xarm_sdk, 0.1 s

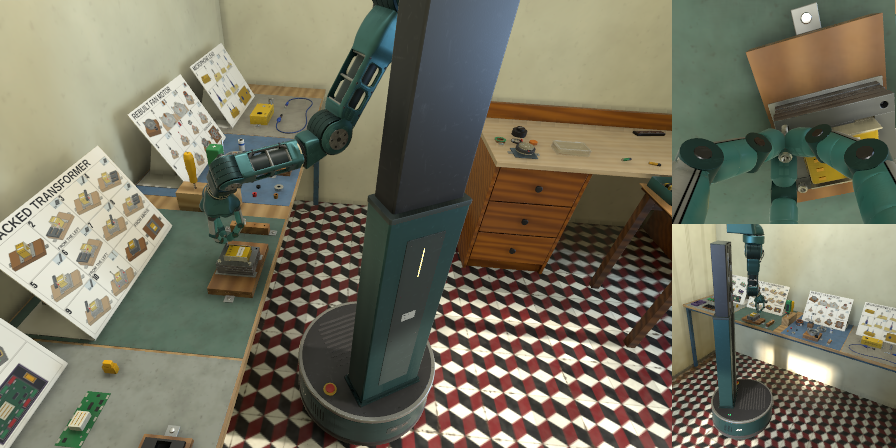R 106 442 891, 0 0 -100, -96 -26 0, 1, tips 0 -8 151, 8 5 151, -8 4 151. Base. Camera -741 539 1573, 71 -36 -61, -42 -91 4
arm.set_servo_cartesian([106.0, 442.2, 890.6, 180.0, 0.2, -74.7])
arm.set_gripper_position(6)
arm.move_thumb(0.0, -8.0, 151.3)
arm.move_index(8.2, 4.7, 151.0)
arm.move_middle(-7.7, 4.4, 151.4)
base.move(0.0, 0.0, 0.0)

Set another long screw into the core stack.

arm.set_servo_cartesian([106.0, 442.4, 885.5, 180.0, 0.2, -74.7])
arm.set_gripper_position(0)
arm.move_thumb(0.0, -7.0, 150.3)
arm.move_index(5.8, 3.5, 149.8)
arm.move_middle(-5.7, 3.4, 149.5)
base.move(0.1, 0.0, 0.0)
